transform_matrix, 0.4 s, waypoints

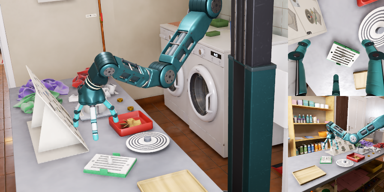R 573 213 949, -1 -1 -100, -81 58 0, 148, tips 0 -83 153, 72 42 153, -72 42 153. Base. Camera 625 1483 1514, -17 -92 -35, -98 20 -7
matrix: -0.582 -0.813 -0.008 0.573 -0.813 0.582 -0.008 0.213 0.011 0.002 -1.000 0.949; gripper: 0.148; thumb: 0.000 -0.083 0.153; index: 0.072 0.042 0.153; middle: -0.072 0.042 0.153
base: 0.000 0.000 0.000

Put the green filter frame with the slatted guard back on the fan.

matrix: -0.501 -0.866 0.000 0.578 -0.866 0.501 -0.003 0.266 0.002 -0.001 -1.000 0.881; thumb: 0.000 -0.084 0.153; index: 0.072 0.041 0.153; middle: -0.071 0.041 0.153
